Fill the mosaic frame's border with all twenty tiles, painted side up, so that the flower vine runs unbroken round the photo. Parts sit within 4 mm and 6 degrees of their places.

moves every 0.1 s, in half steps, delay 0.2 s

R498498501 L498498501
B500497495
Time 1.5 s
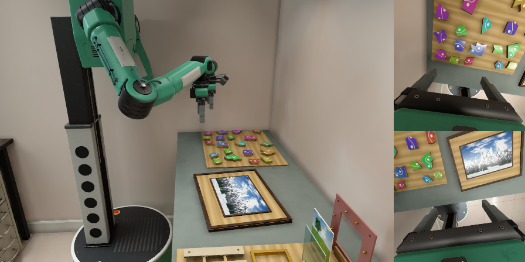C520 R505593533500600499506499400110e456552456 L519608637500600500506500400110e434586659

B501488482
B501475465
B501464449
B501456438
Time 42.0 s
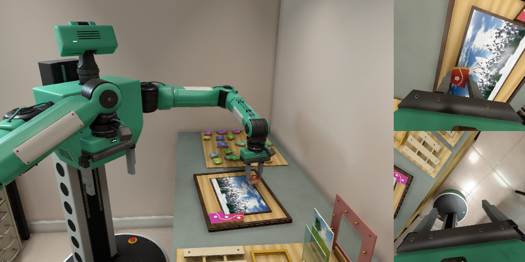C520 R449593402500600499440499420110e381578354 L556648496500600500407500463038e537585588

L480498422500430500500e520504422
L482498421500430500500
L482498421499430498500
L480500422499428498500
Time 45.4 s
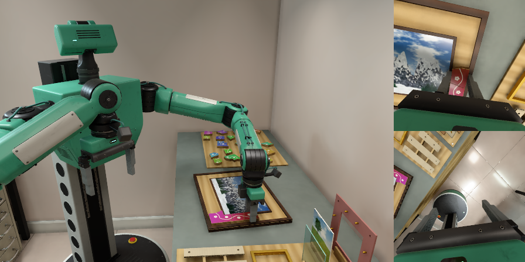C520 R449593402500600499440499420110e381577354 L546658453500600500514500401038e541594547

hold
L499500503500500500513
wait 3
L498490501
L498476501
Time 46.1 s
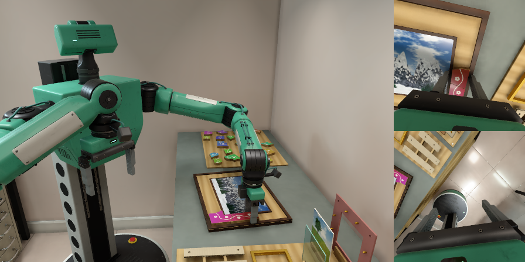C520 R449593402500600499440499420110e381577354 L546658453500600500514500401051e541595547

L501464508
L504458520500502500500
L508460544500506500500
L516466574500508500500
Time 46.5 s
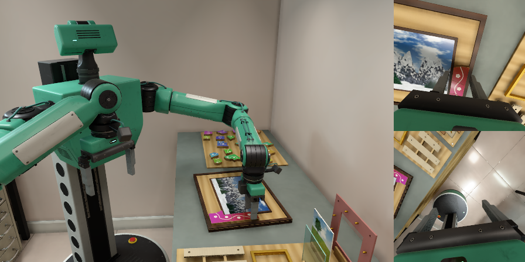C520 R449593402500600499440499420110e381577354 L546652455500600500514500401051e542592548

L520476600501510502500e500482589
L525484617501514502500e495478606
L527492627500516500500
L526496630500516500500
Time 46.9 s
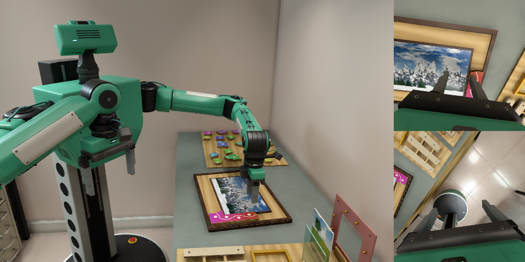C520 R449593402500600499440499420110e381577354 L551647473500600500506500400051e542588567

L526498630500514500500
L526498630500514500500
L528498629502516499500
L528498629503516501500e456476597
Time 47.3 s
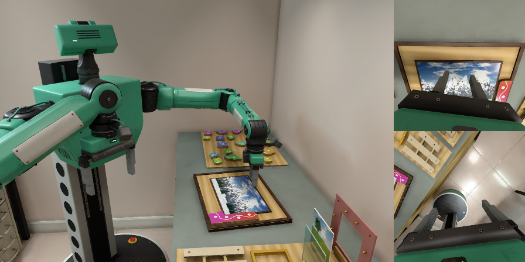C520 R449593402500600499440499420110e381577354 L557647504500600499494499400051e536586592

L526500630501516502500
L525498628500514500500
L525498628500514500500
L526498630502516499500
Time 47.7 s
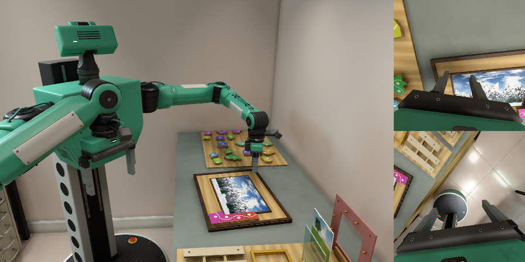C520 R449593402500600499440499420110e381578354 L563647527500600499484499401051e525581612

L528498629502516499500
L527498627500514500500
L525496628500514500500
L525496628500516500500
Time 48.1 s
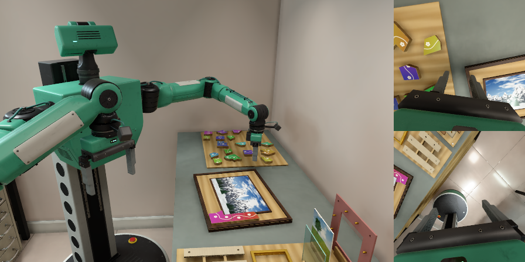C520 R449593402500600499440499420110e381578354 L569647554500600500473500404051e512577627

L526498630502516499500
L525498628502516499500
L525498628502516499500
L527496627500514500500
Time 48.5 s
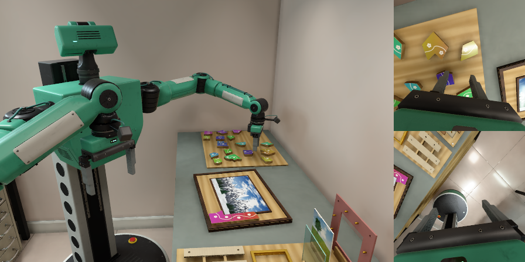C520 R449593402500600499440499420110e381578354 L575647581500600500462500407051e502573636

L525496628500514500500
L525498628502516499500
L525498628502516499500
L525498628502516499500
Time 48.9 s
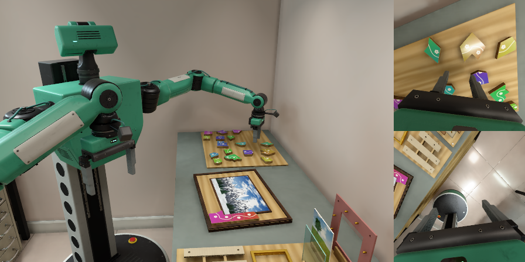C520 R449593402500600499440499420110e381578354 L581647607499600500453499412051e496571639

L525496628499516498500
L527496627499516498500
L527500627502514499500
L525504628502516499500
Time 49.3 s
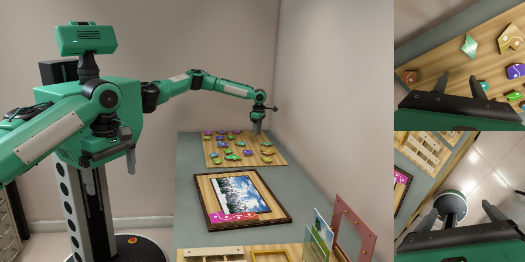C520 R449593402500600499440499420110e381578354 L587647634500600499443499418051e496570639

L524510620502516499500
L521514608502514499500
L518518584502510499500
L512524556502506499500e557528450
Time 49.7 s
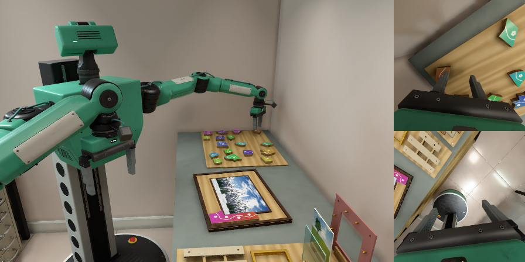C520 R449593402500600499440499420110e381578354 L593649659499600499435499424051e505575633

L507520527502504499500
L504506509
hold
hold
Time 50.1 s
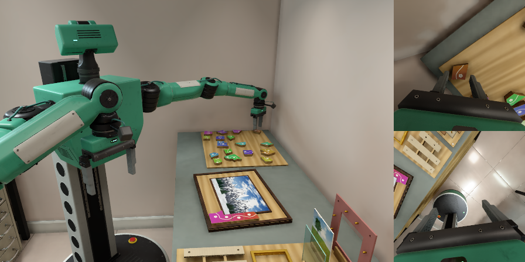C520 R449593402500600499440499420110e380578354 L595653667500600499432499427051e514580625

hold
hold
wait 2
L496496495
hold
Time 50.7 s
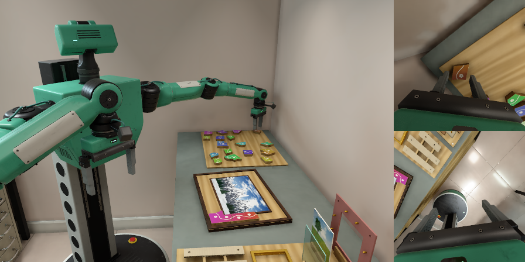C520 R449593402500600499440499420110e381578354 L595653667500600500432500427051e514580625

hold
hold
L495512498500498500500
L493524499500496500500
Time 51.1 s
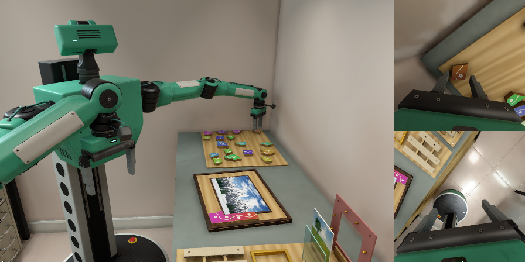C520 R449593402500600499440499420110e381578354 L595653667500600500432500426051e513579626

L493528499
L496520500
L497510499
hold
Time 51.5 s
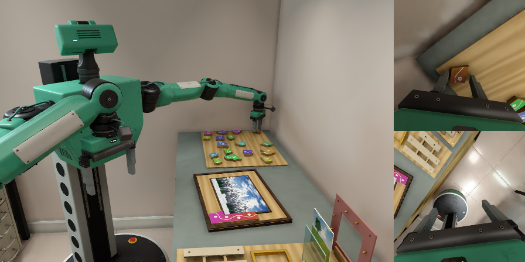C520 R449593402500600499440499420110e381578354 L594659667500600500434499425051e514581625

hold
L496496500500500500477
hold
hold
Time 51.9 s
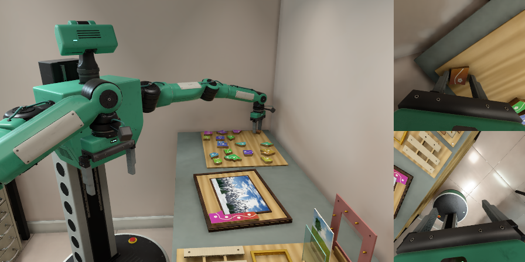C520 R449593402500600499440499420110e381578354 L594659667500600500434499425043e514582625

hold
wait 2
L497482499
L497466497
L494458485500498500500
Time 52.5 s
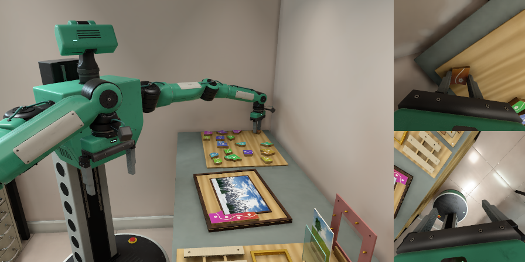C520 R449593402500600499440499420110e381578354 L594659667499600500433499425038e514581625

L491460469500496500500
L487464438499492498500
L482470410499490498500
L479478383500488500500
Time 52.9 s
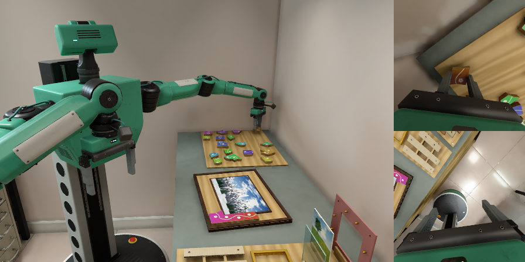C520 R449593402500600499440499420110e380578354 L593651660500600500436500423038e506575632

L478488368498486501500
L475494363498484501500
L474498361498482501500
L474498361498482501500
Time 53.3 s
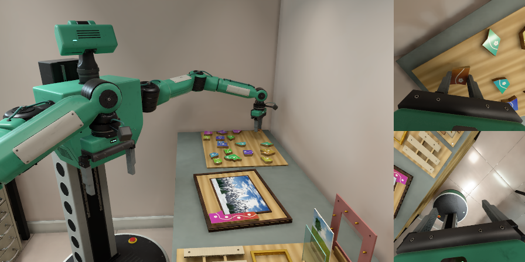C520 R449593402500600499440499420110e381578354 L589648635500600500444500417038e497571638

L476498360498484501500e509508496
L474498361498484501500e518512490
L474500361500484500500e525512483
L475498363500484500500e532512478
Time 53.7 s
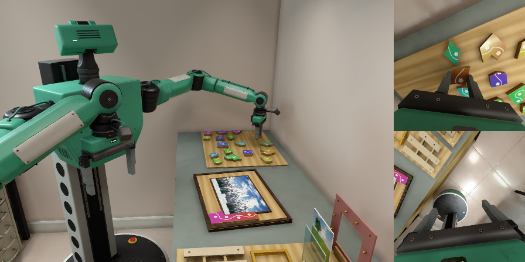C520 R449593402500600499440499420110e381578354 L584648606500600500454500411038e498572638

L475498363498484501500
L475498363498484501500
L475498363498484501500
L475498363500484500500
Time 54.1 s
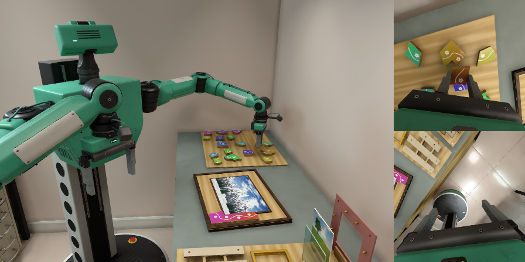C520 R449593402500600499440499420110e381578354 L579648578500600500465500406038e505574633

L475498363500484500500
L475498363500484500500e564516436
L475496363498484501500
L475496363499484498500
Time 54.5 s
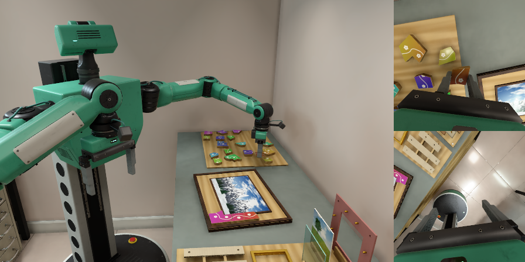C520 R449593402500600499440499420110e381578354 L574648550500600500476500403038e517578622

L474498366500484500500
L475498363500484500500
L475498363500484500500
L475498363499484498500e551518394
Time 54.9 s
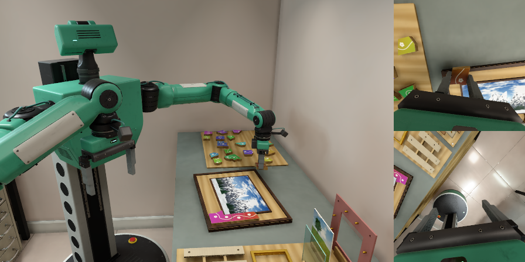C520 R449593402500600499440499420110e381577354 L569648521500600501487500401038e529583605

L476496365497484499500e546510392
L474498366497484499500
L474500366500484500500
L476500365500484500500
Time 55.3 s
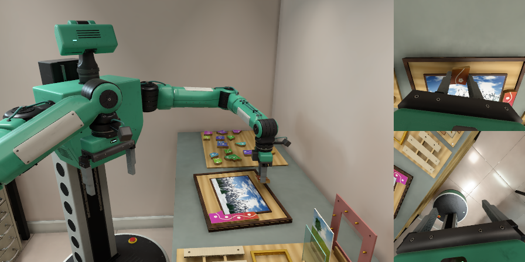C520 R449593402500600499440499420110e381578354 L564648493500600500499500400038e539586583

L477504367500484500500
L478508379499486498500e509510381
L480512396499488498500e502508395
L486514426497492499500e497512425
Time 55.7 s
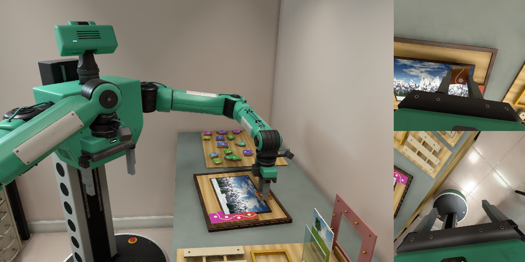C520 R449593402500600499440499420110e381578354 L559649466499600501510501401038e543589557

L490518456497494499500e496514454
L497510482
L498502496
hold
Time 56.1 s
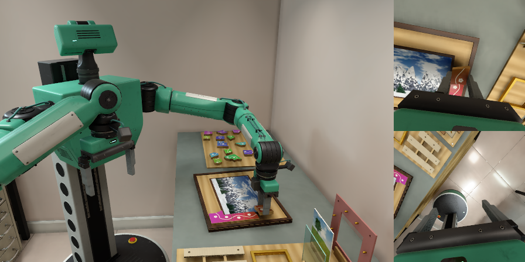C520 R449593402500600499440499420110e381577354 L557652454500600500515500401038e542590547

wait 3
L500500504
hold
L500500504
hold
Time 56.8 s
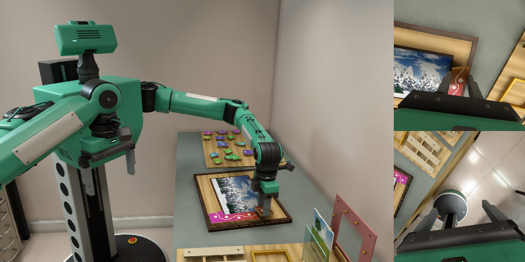C520 R449593402500600499440499420110e381577354 L557653455500600500515500401038e542591547

hold
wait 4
L501504502
L501510502
L501514502
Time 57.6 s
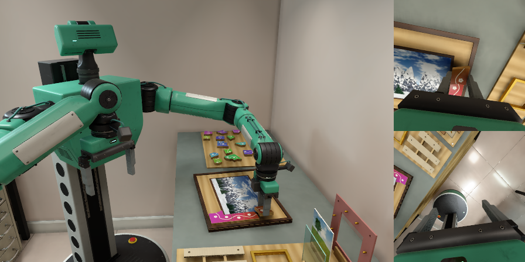C520 R449593402500600499440499420110e381577354 L557653455500600500515500401038e542591547

L498516501
L496516502
L494514502
L496506502500500500500
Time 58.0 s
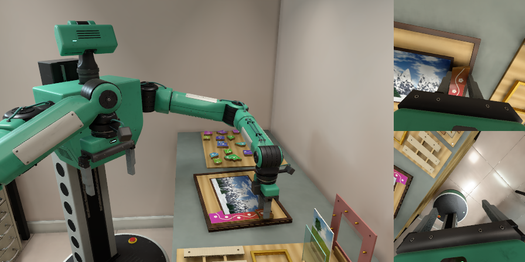C520 R449593402500600499440499420110e381577354 L557657455500600500515500401038e542593547

hold
hold
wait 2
L498500501500500500513
hold
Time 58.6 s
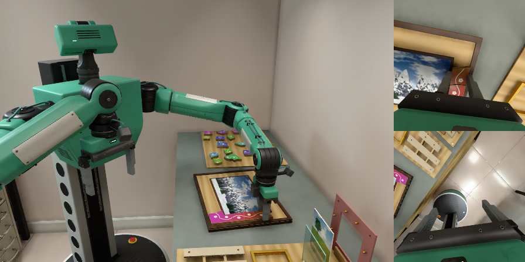C520 R449593402500600499440499420110e381577354 L557658455500600500515500401038e542593547

hold
hold
L498490501
L498476501
L501462508500502500500
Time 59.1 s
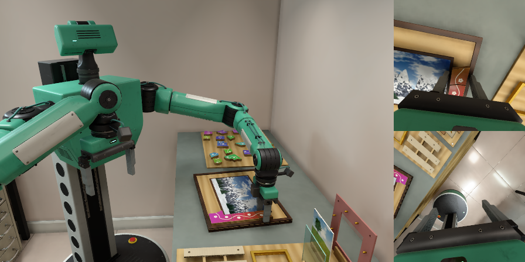C520 R449593402500600499440499420110e381577354 L557658455500600500515500401051e542593547

L505458522500504500500
L511460547500510500500
L517468577500518500500e503478570
L524476603500524500500e500478589
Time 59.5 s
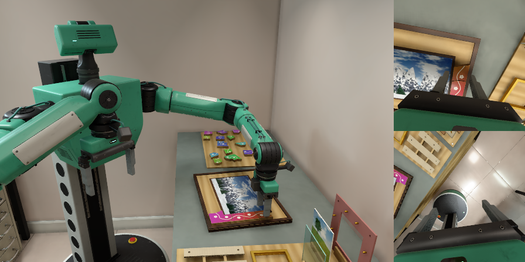C520 R449593402500600499440499420110e381577354 L558651457500600500513500401051e542590551

L528484623500530500500e493484607
L530490633501532502500e484488617
L531496637501532502500e477490611
L530498635500532500500e471488607
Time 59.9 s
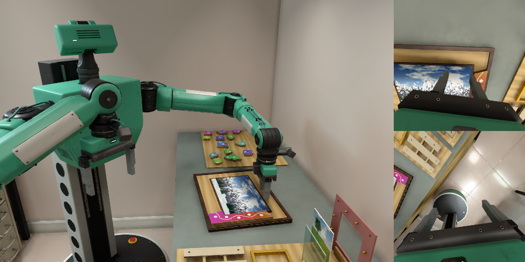C520 R449593402500600499440499420110e381578354 L563647479500600500494500400051e541586574

L530498633500532500500e465488603
L530498635500532500500e462486596
L530498635500532500500
L530500635502532499500
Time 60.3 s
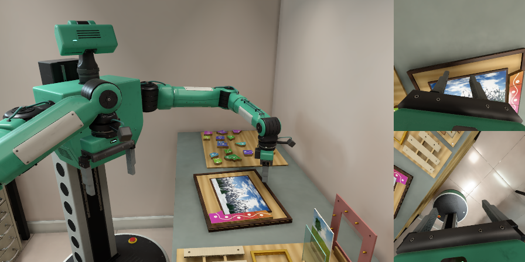C520 R449593402500600499440499420110e381577354 L570646507500600499471499404051e534583597

L530496633502534499500
L530498633501534502500
L530498633500532500500
L532498634500532500500
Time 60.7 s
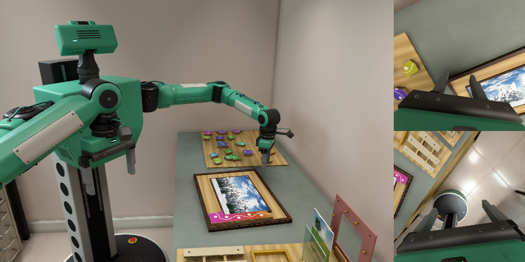C520 R449593402500600499440499420110e381577354 L577646535500600500450500414051e523580614

L530498633502532499500
L530500633502532499500
L530504633502532499500
L527510627500532500500
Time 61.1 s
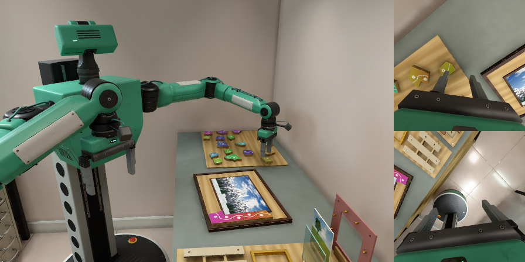C520 R449593402500600499440499420110e381578354 L584647563500600500431500427051e514577626

L526514613500528500500
L517520588500522500500
L511524558501516497500
L505522533
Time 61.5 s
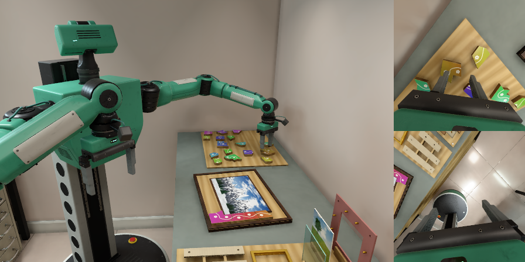C520 R449593402500600499440499420110e381578354 L590650588499600499418499443051e508576630

L501510513
hold
hold
hold
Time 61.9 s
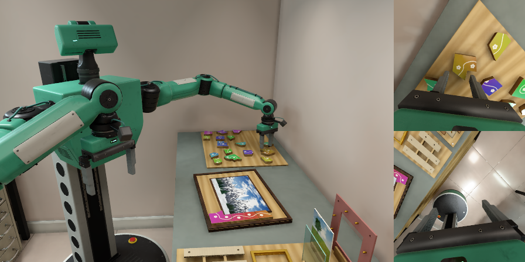C520 R449593402500600499440499420110e381578354 L591654594500600500415500448051e508576631

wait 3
L498496496
hold
L497496497500502500500
hold
L498496501500500500500
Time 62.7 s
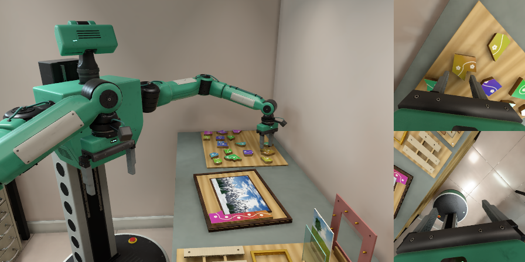C520 R449593402500600499440499420110e381578354 L591653593500600500415500448051e508576631

L498500501
L496510502
L493520505500498500500
L495522504
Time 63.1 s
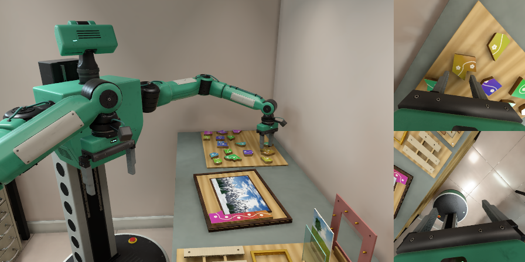C520 R449593402500600499440499420110e381578354 L591654593500600500415500448051e508576631

L496520502
L497512499
hold
hold
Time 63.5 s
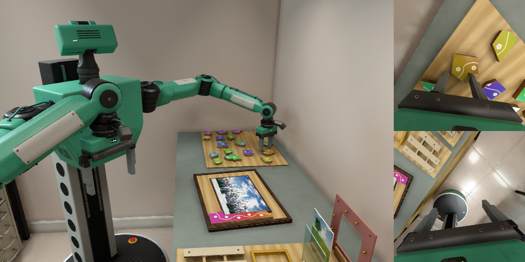C520 R449593402500600499440499420110e381578354 L591659594500600500415500447051e509576630

L498496501500500500477
hold
hold
hold
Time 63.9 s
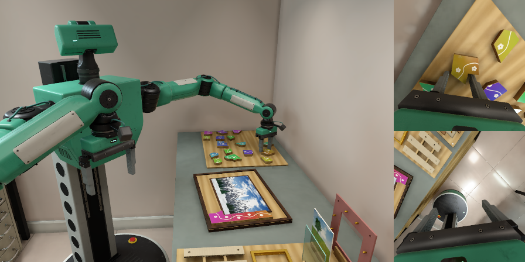C520 R449593402500600499440499420110e381578354 L591659594500600500415500447039e509576630

hold
hold
L497482499
L497466497
L496458486
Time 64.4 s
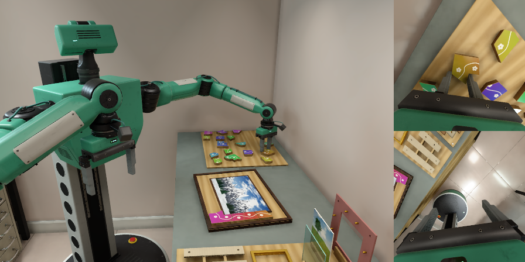C520 R449593402500600499440499420110e381578354 L591658594500600500415500447038e508576630

L493458468500502500500
L491464437500506500500
L486472408500510500500
L482482384500512500500
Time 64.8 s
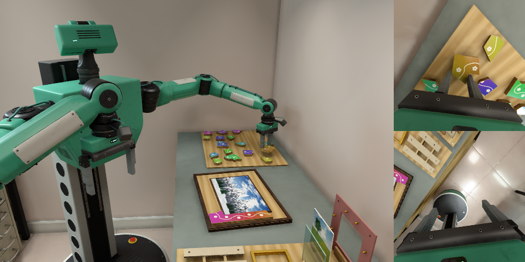C520 R449593402500600499440499420110e381578354 L590650587500600500414500449038e509576630

L479486368500512500500e546510459
L479492361500512500500e552508448
L481494361500512500500
L479498361500512500500
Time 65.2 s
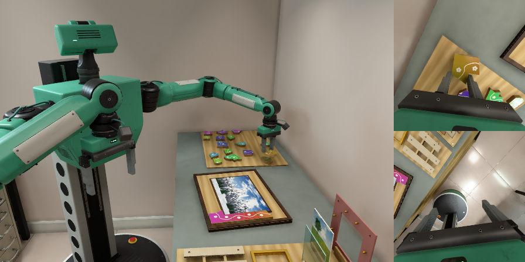C520 R449593402500600499440499420110e381577354 L586648562500600500410500456038e517578622

L479498361498514501500
L477498362498514501500
L477498362499512498500e554512412
L479496361499512498500
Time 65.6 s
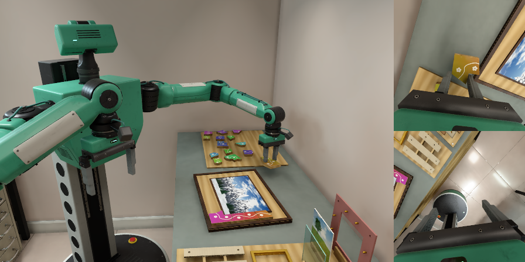C520 R449593402500600499440499420110e381577354 L582648533499600500406499465038e527582608

L479496361500514500500
L479498361498514501500
L479500361497512499500
L480500363499512498500e531512383
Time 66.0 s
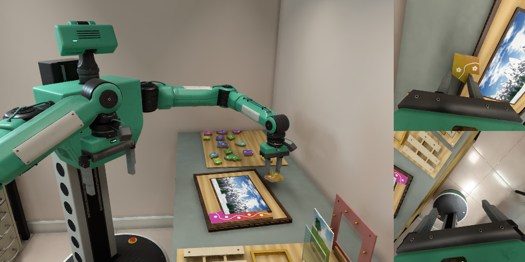C520 R449593402500600499440499420110e381577354 L578648504499600500403500474038e537584588

L479504366500512500500e525506379
L481508376500512500500
L484512394499510498500
L489514427499506498500
